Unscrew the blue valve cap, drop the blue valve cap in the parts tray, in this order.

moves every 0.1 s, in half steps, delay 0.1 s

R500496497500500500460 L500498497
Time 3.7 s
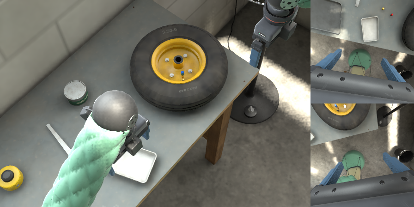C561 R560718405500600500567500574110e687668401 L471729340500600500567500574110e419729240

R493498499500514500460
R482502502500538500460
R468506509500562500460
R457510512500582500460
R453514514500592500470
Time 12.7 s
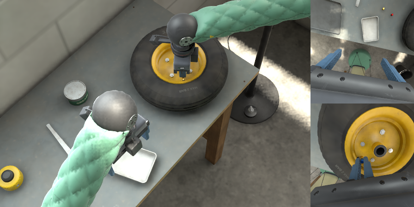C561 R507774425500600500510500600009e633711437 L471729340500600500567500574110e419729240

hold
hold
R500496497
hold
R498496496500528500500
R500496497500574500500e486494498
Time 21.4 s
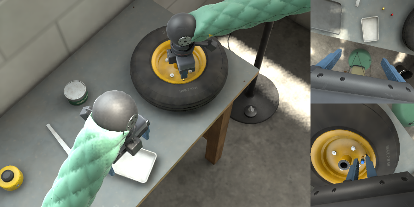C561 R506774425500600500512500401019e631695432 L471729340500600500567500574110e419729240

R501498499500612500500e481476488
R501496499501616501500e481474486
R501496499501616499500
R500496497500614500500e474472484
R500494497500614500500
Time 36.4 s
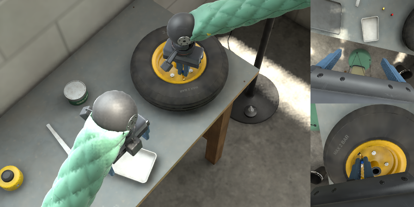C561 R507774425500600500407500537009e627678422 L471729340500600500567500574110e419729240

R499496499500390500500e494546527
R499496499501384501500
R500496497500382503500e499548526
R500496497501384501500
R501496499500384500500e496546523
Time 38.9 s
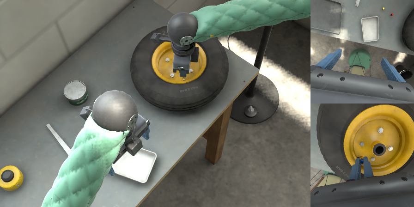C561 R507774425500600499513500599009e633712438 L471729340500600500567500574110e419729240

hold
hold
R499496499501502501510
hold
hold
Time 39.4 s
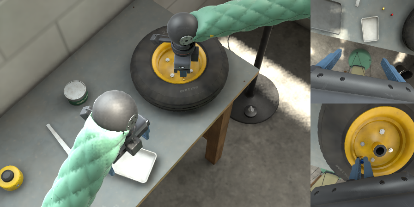C561 R507774425500600500510500599009e633714438 L471729340500600500567500574110e419729240

hold
R500496497500506500500
R500496497500542500500
R500496497501584499500e487488496
R501496496501608499500
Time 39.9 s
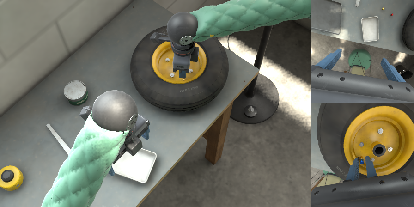C561 R507774425500600500522500598019e633712438 L471729340500600500567500574110e419729240

R501496496500614500500e487488496
R500496497500614500500
R501498499500616500500e487488496
R501496499500616500500
R501496499500616500500e486488495
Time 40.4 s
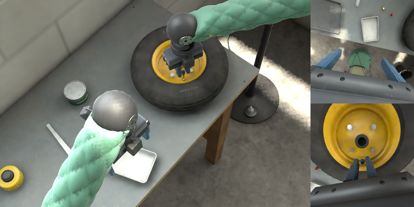C561 R507774425500600500594500533019e633707436 L471729340500600500567500574110e419729240

R500496497500616500500
R500496497500616500500e484484494
R500496497501616499500e484482494
R500496497501616499500
R500496497500616500500e483480492
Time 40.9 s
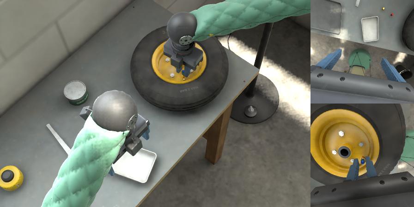C561 R507774425500600500576500435019e632702434 L471729340500600500567500574110e419729240

R501496496501614501500
R503498497500614500500e483482492
R500494497500612500500e481482491
R500496497500614500500
R500496497501614499500e478476488
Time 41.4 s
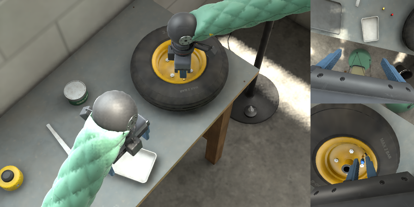C561 R507774425500600500492500400019e632695431 L471729340500600500567500574110e419729240

R500494497501616499500
R501496499500614500500e478474486
R501496499500616500500e476470484
R500498497500616500500e474472484
R500496497501616499500
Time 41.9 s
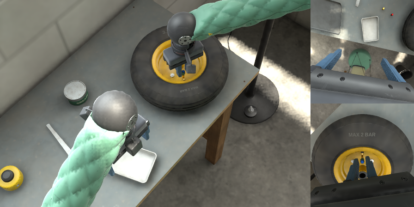C561 R507774425500600499406500465019e630686427 L471729340500600500567500574110e419729240

R500496497501610499500e472468480
R500494497501574499500
R501496499500530500500
R501498499
hold
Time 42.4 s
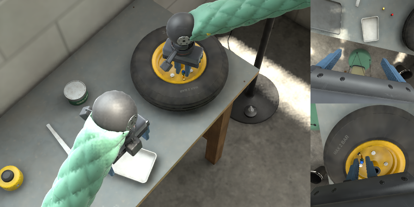C561 R507774425500600500407500537019e627678423 L471729340500600500567500574110e419729240

R500498497500498500481
hold
hold
hold
R500496497501496501500
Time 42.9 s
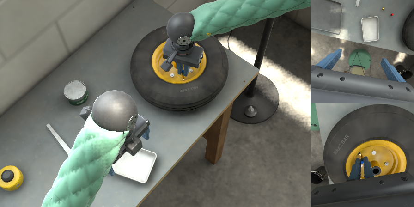C561 R507774425500600500407500538010e628678423 L471729340500600500567500574110e419729240

R500496497501458501500
R500496497500414500500e496540523
R500496497500390500500
R500496497499384501500e497548527
R500496497499386501500e496546526
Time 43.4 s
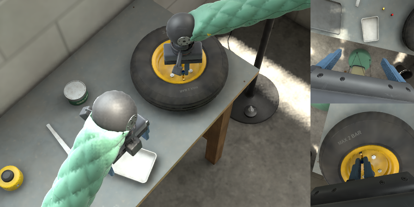C561 R507774425501600500400501498009e629683426 L471729340500600500567500574110e419729240

R501496499500384500500
R501496499501386501500e494542519
R501496499501384501500
R501494499500386500500e492540517
R501496499500386500500
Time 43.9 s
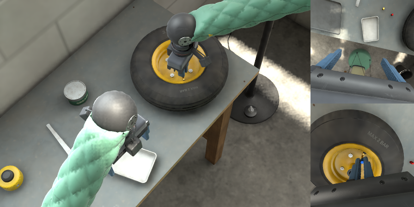C561 R507774425500600500461500408009e631693430 L471729340500600500567500574110e419729240

R501496499500386500500e491536516
R501496499500384500500
R503494500500388500500e488532513
R503496500500386500500
R503494500500384500500e489532512
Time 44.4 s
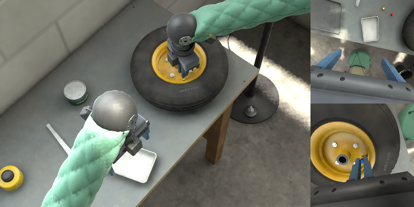C561 R507774425500600500558500419009e632700434 L471729340500600500567500574110e419729240

R500494500501384499500
R500494500500386500500e486528509
R500494500501386501500
R500494500501384501500e489528509
R500494500501384501500
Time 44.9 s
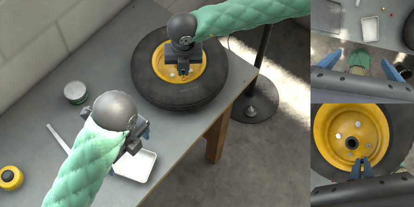C561 R507774425500600500600500510009e633706436 L471729340500600500567500574110e419729240

R500494500500386500500e486528509
R500494500500384500500
R500494500501386501500e486522506
R499494499501390501500
R499494499501430501500e485518505
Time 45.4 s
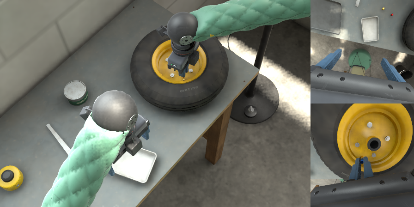C561 R507774425500600500540500591009e633712438 L471729340500600500567500574110e419729240

R499494499500470500500
hold
hold
R499494499503500500510
hold
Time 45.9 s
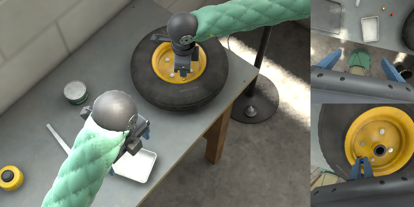C561 R507774425500600499510501600009e633714438 L471729340500600500567500574110e419729240

hold
hold
R500498497500506500500
R500498497500540500500
R500496497500580500500e489492498
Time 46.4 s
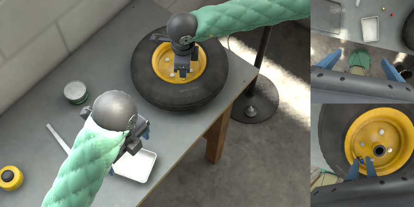C561 R507774425500600500511500599019e633713438 L471729340500600500567500574110e419729240

R501496496500604500500
R501498496500610500500e490488496
R500496497500608500500e487490496
R500496497500608500500e487490496
R501496499501608499500e487488496
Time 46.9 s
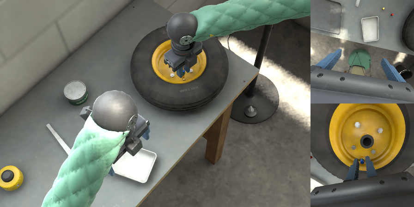C561 R507774425500600500583500556019e633709437 L471729340500600500567500574110e419729240

R501496499501608499500
R501496499500610500500e486484495
R500496497501608501500
R500496497501610501500e486486495
R501496496500608500500
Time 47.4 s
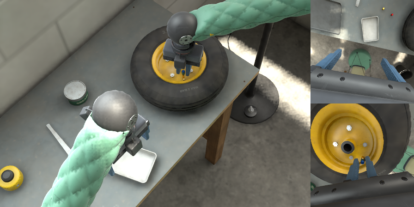C561 R507774425500600500592500462019e633703435 L471729340500600500567500574110e419729240

R501498499500608500500e484486494
R500496497500610500500
R500498497500606500500e483482492
R500494497500608500500e483482492
R503496497501610499500
